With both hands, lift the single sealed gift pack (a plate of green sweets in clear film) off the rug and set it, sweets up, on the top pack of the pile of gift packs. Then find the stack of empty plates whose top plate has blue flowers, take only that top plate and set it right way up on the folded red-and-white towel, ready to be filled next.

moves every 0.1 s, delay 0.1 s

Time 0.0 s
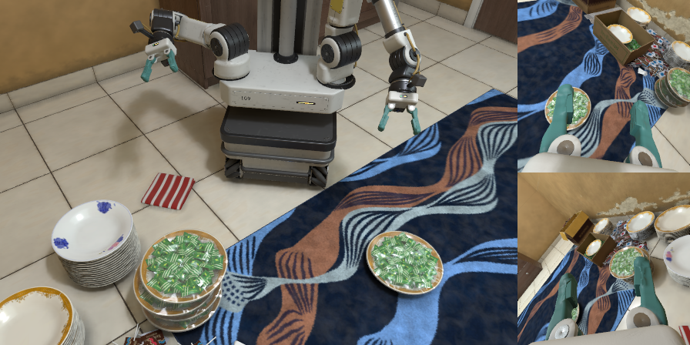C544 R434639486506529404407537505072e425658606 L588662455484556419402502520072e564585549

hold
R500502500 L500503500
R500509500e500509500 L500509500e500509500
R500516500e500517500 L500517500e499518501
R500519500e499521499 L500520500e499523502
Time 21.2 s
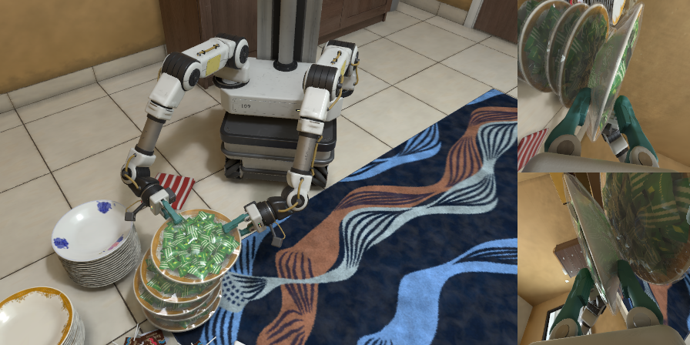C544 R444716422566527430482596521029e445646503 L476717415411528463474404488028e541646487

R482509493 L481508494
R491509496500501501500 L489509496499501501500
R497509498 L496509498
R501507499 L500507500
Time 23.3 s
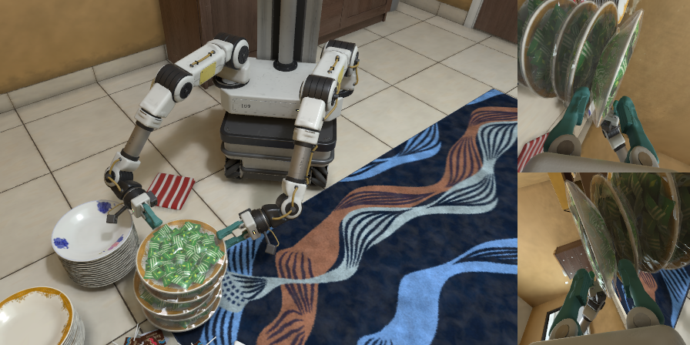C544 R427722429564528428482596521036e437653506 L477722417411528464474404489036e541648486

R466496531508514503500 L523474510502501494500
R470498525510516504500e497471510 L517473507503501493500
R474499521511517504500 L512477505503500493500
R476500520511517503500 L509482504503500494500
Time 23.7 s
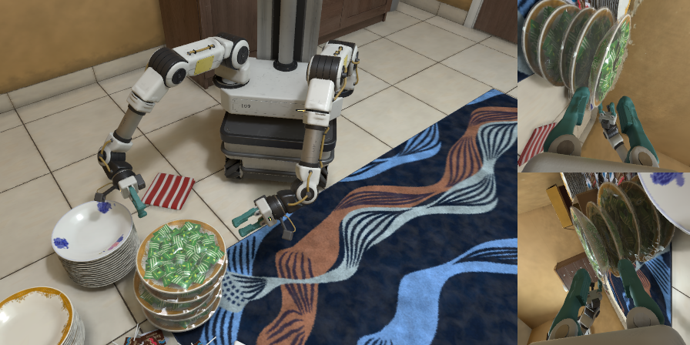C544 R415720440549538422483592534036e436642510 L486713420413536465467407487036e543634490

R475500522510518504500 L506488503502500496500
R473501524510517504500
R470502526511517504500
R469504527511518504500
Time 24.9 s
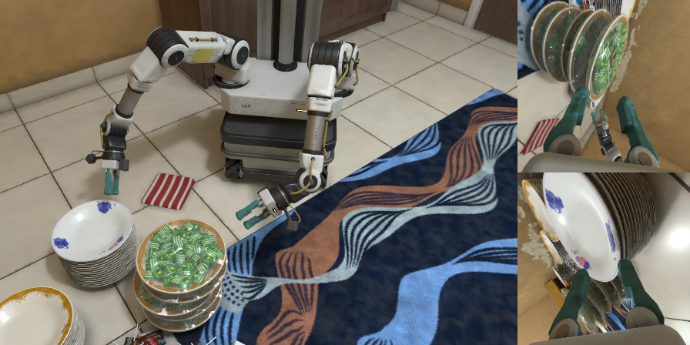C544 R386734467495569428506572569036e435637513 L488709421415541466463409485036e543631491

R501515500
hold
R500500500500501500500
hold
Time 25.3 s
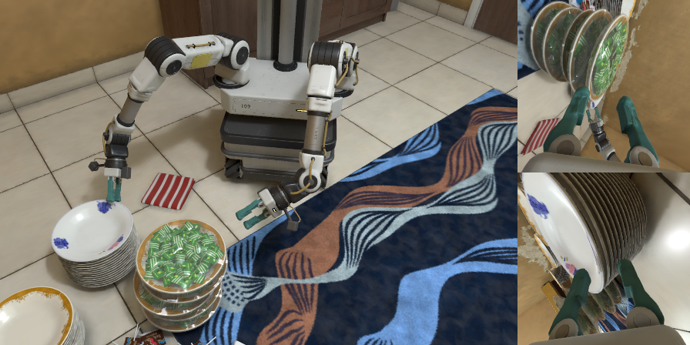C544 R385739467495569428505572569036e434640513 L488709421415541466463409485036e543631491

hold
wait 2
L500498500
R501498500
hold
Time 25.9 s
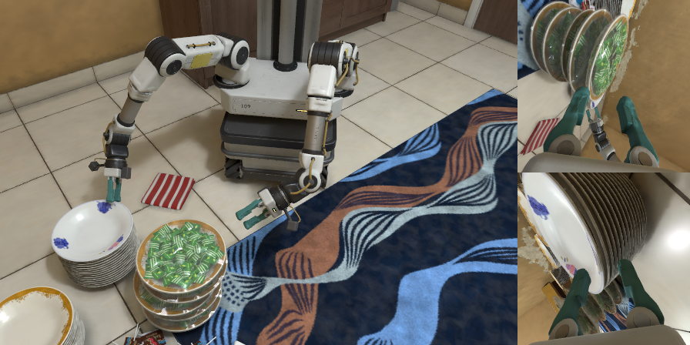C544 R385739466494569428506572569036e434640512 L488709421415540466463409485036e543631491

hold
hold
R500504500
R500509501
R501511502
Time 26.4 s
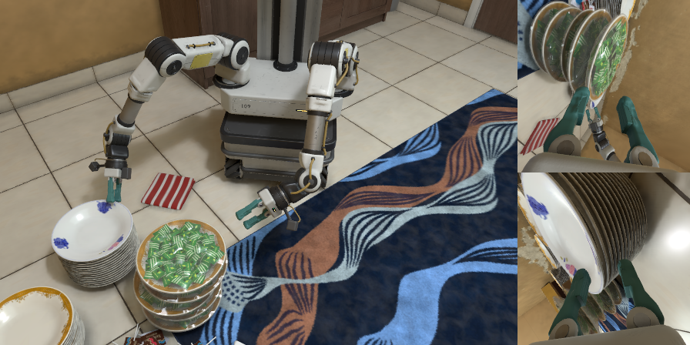C544 R386740466495569428506572569036e434640512 L488709421415540466463409485036e543631492

R500506502
R499503504
R496500507
R492499509
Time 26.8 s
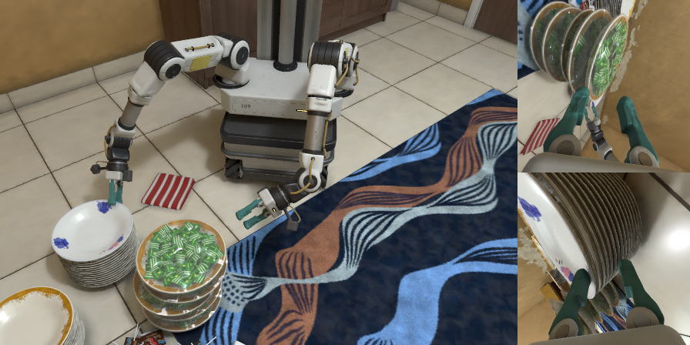C544 R385743468495569428506572569036e433643512 L488709421415540466463409485036e543631492

R489499508
R488499506
R489499506
R493499506
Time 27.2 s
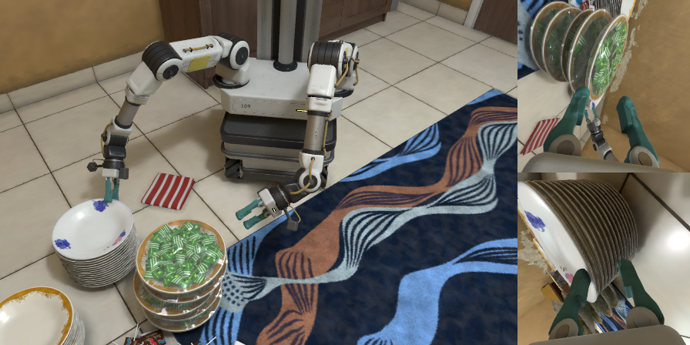C544 R381743470495569428506572569036e430644514 L488709421415540466463409485036e543631492

R496497505499500500500
R499488501493500501500
R499478497486500502500
R500479494482500502500
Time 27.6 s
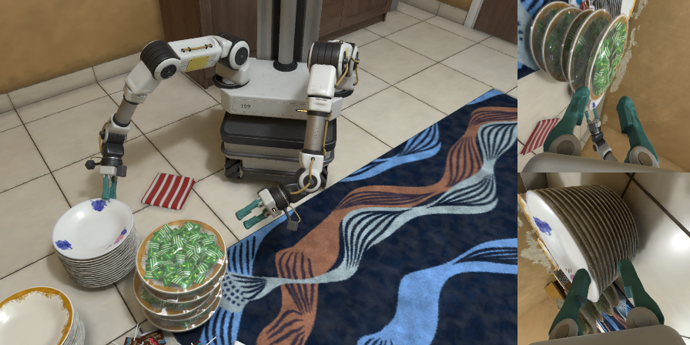C544 R380741471494565424506576565036e430644515 L488709421415540466463409485036e543631492

R500486492480500501500
R499494492481500501500
R499496491483500502500
R499497492488500501500
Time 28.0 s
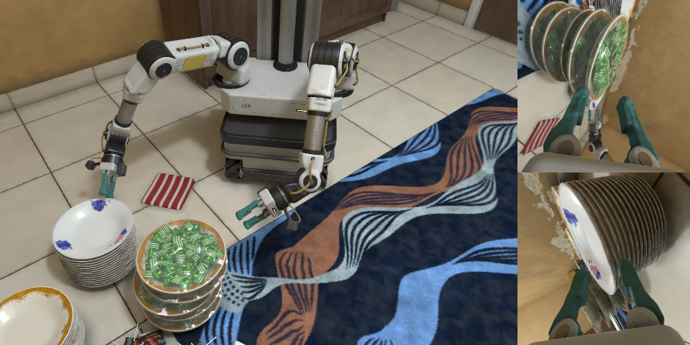C544 R380736468493545411504589545036e426645518 L488709421415540466463409485036e543631492

R500498494
R500497496497500500500
R501496498
R500494499
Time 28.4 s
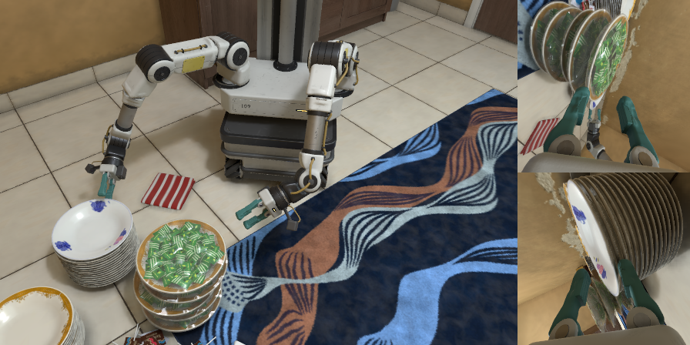C544 R379736466493537408504593537036e424649519 L488709421415540466463409485036e543631492

R500493500
R500492499
R500492498
R500491497
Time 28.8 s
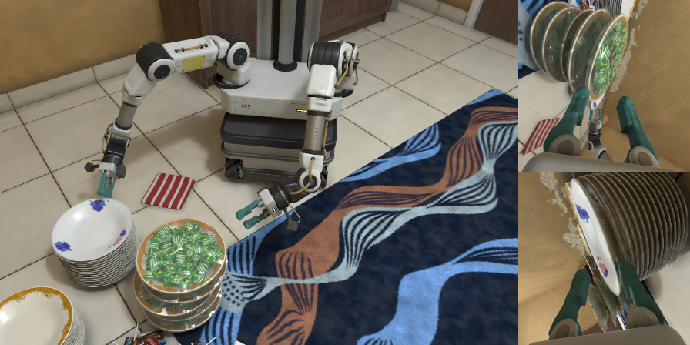C544 R379734466493537407504593537036e424648519 L488709421415540466463409485036e543631492

R500491496
R500493497
hold
hold
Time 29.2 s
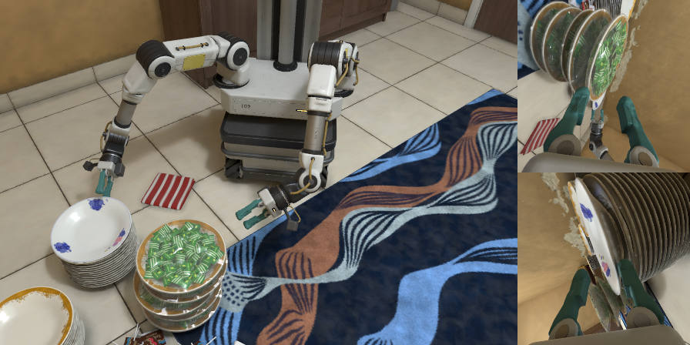C544 R379731465493537408504593537036e425646519 L488709421415540466463409485036e543631492

hold
R500499493503500500500
R500501485506500500500
R499503479508500500500
R499505479507500500500
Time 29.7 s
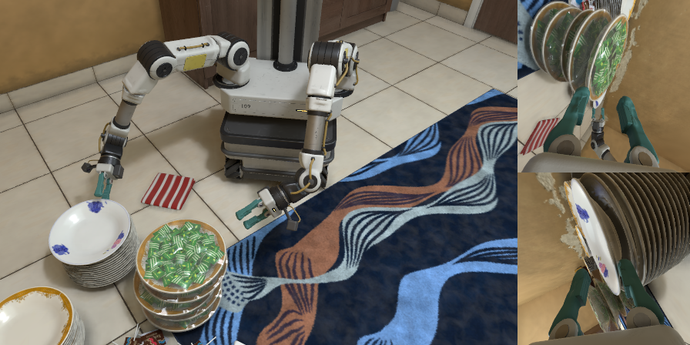C544 R379732460493543410504590543036e427645517 L488709421415540466463409485036e543631492

R499507478506500500500
R499508478505500500500
R499508480504500500500
R499506483
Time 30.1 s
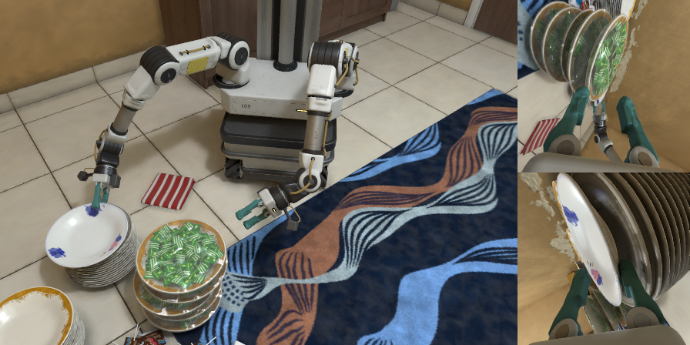C544 R378735453493549413504587549036e429648515 L488709421415541466463409484036e543631492

R499505486
R499503488
hold
hold
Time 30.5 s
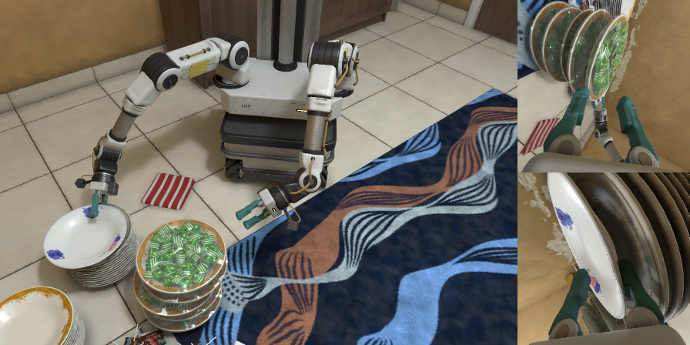C544 R378738448493550414504586550036e429652513 L488709421415541466463409484036e543631492

hold
R500498500500500500464
hold
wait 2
R501499500499500500500
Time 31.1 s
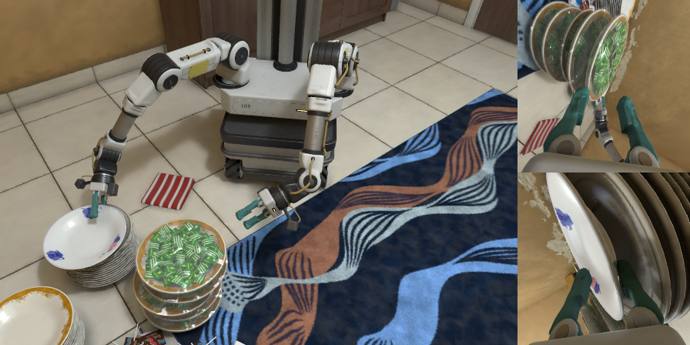C544 R378738448493550414504586550023e429652513 L488709421415540466463409485036e543631492

hold
hold
R500498500
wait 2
R500494500498500500500
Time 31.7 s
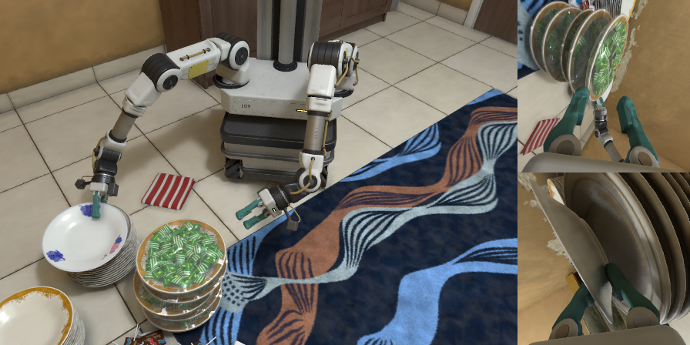C544 R378738448494550414504587550004e429653513 L488709421415540466463409485036e543631492

R500490499495500501500
R500484499492500501500
R500481499490500501500
R500476500487500501500
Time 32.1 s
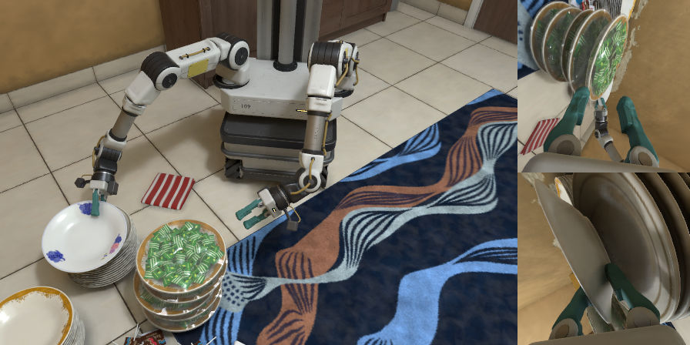C544 R378734448493545411504589545004e429652514 L488709421415541466463409485036e543631492

R501474501485500501500
R503475508484500502500
R506480517486500501500
R512488533490500501500
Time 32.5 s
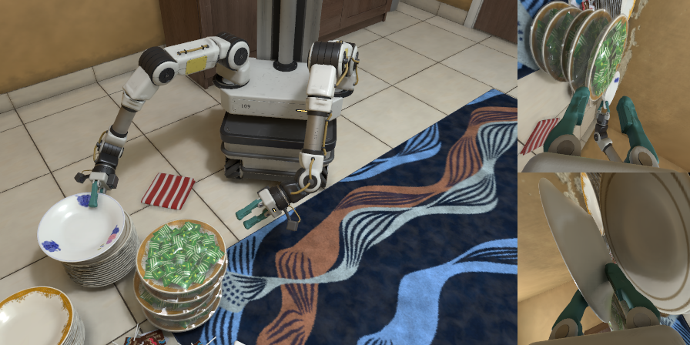C544 R379725450492526404502597526005e427648517 L488709421415540466463409485036e543631492

R518495545494500500500
R521500553e493485514
R522501554498501500500
R523502555
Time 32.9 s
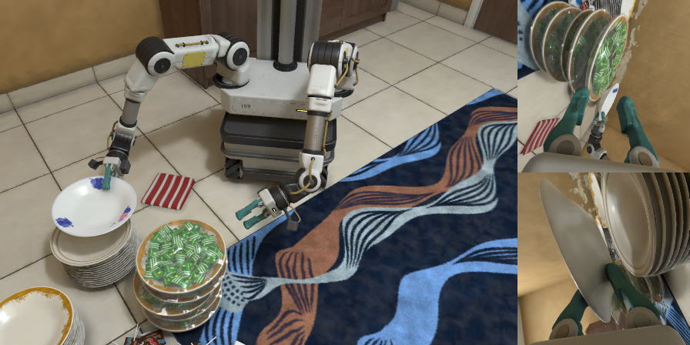C544 R386725469491522403502598521005e424642521 L488709421415540466463409485036e543631492

R524502554
R524504554499500500500
R525507552
R526511551499501500500
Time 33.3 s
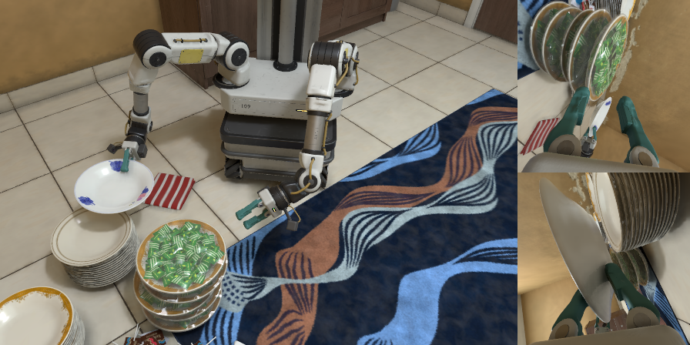C544 R394726487490521403502598521005e423640525 L488709421415540466463409485036e543631492

R528514550
R528518549499501500500
R527521548e484530517
R525526547500501500500e480532530
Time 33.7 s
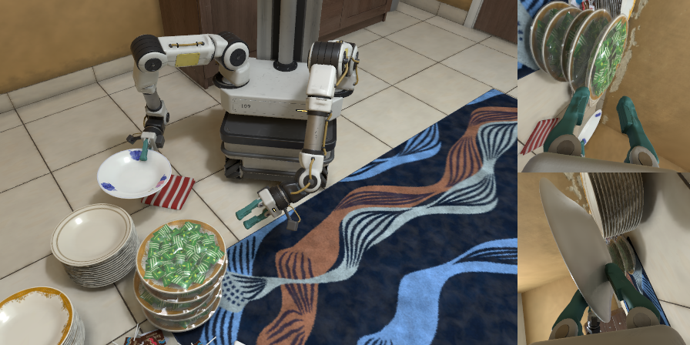C544 R404732506489521403502598521005e418646529 L488709421415540466463409485036e543631491

R522531545500501499500e478533542
R518537540e482540542 Le500500500
R515541535499501500500e488545540
R513543528e494545536
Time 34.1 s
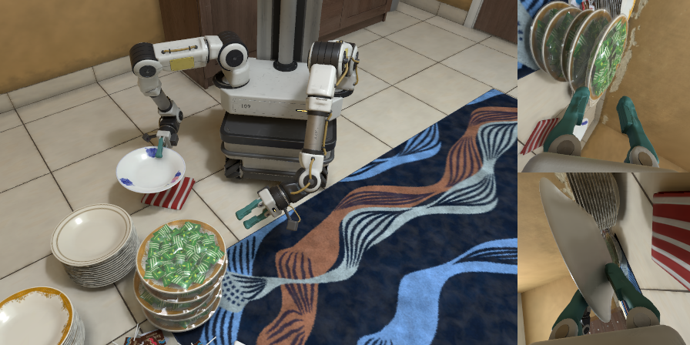C544 R413747523488521403503598521005e410663545 L488709421415541466463409485036e543631491

R511539523e499540529
R511535517501501500500
R511530513502501500500
R510524509503500500500
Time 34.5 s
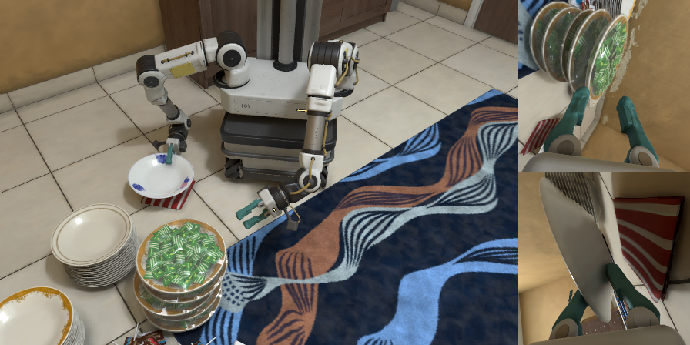C544 R417760530487522403503598522005e410674553 L488709421415541466463409485036e543631491

R508519507502500499500
R505514504501500500500
R502510502500500500500
R500506500
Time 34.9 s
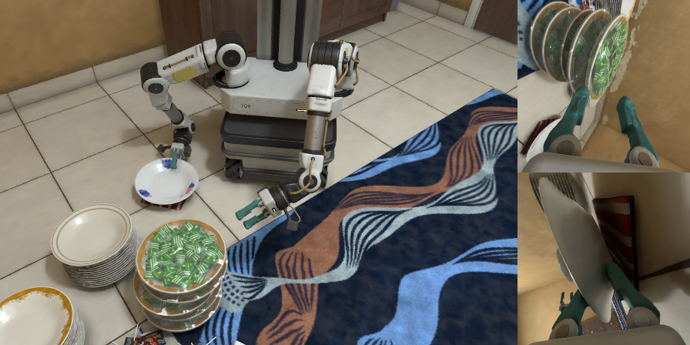C544 R419768532487525404504597525005e412682555 L488709421415541466463409485036e543631491

R500504500
hold
hold
hold
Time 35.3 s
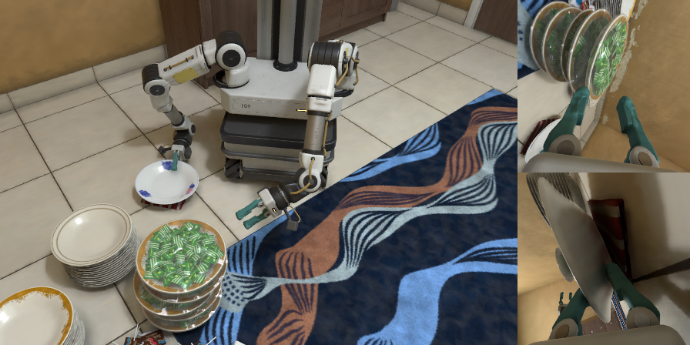C544 R419770532487525404504597525004e413684555 L488709421415540466463409485036e543631491

R500499499500500501510
hold
R500497500
R500495501
R501493508
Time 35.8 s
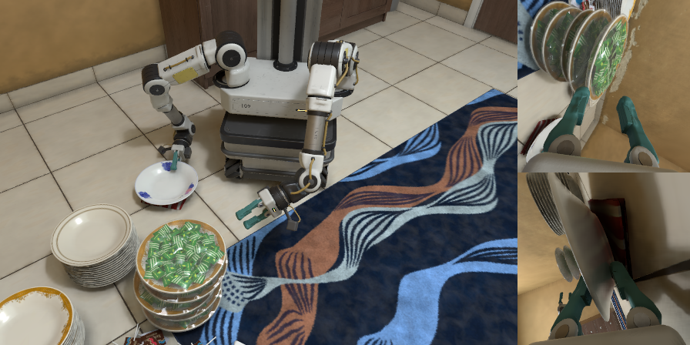C544 R419769532487525404504597525016e413684555 L488709421415540466463409485036e543631491

R502491516
R503487525
R504482529e495489519
R504477529e493480527
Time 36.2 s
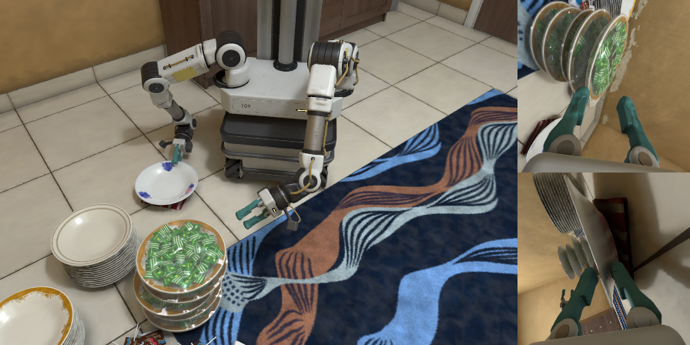C544 R420765540487525404504597525016e411681558 L488709421415540466463409485036e543631491

R504473525e493475530
R503480515e496481520
R501490506
hold
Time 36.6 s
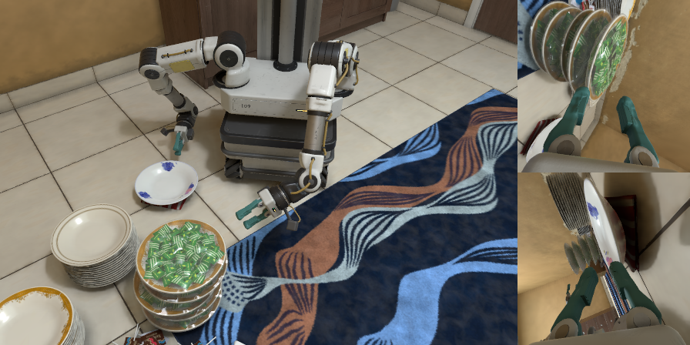C544 R421758547487525404504597525016e410674567 L488709421415540466463409485036e543631491

hold
hold
hold
R501483505500500500540
R501468509500500500540e496472505
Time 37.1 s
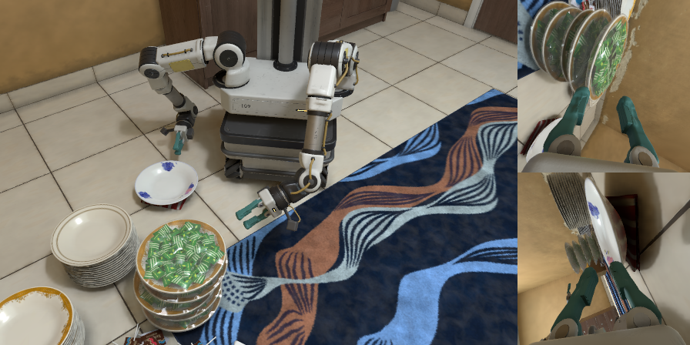C544 R421757547487525404504597525016e410674567 L488709421415540466463409485036e543631491

R501463510500500500540e497466512
R501469508499500500540
R501480505499500500527
hold
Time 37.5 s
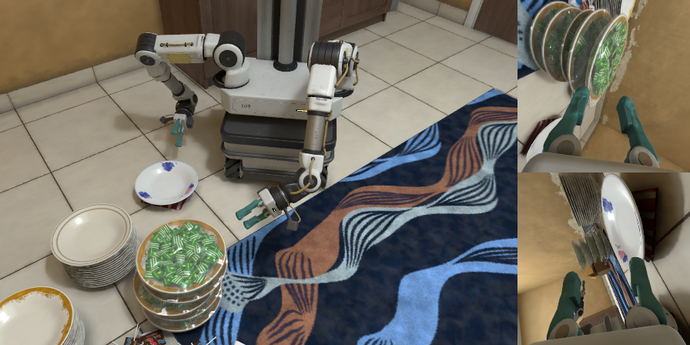C544 R422745551486525404504597525066e409663569 L488709421415540466463409485036e543631491

R500497500
hold
hold
hold
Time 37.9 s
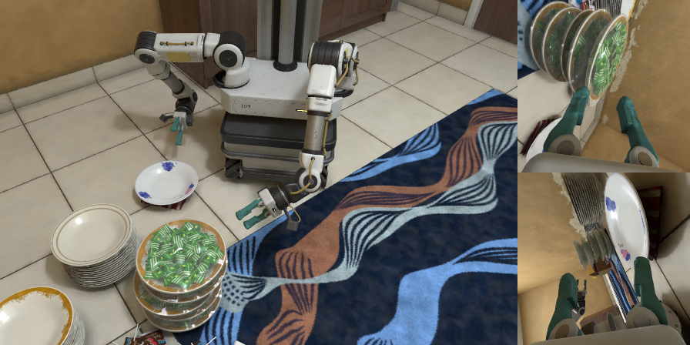C544 R422744551486525404504597524072e409661569 L488709421415540466463409485036e543631491

hold
hold
hold
hold
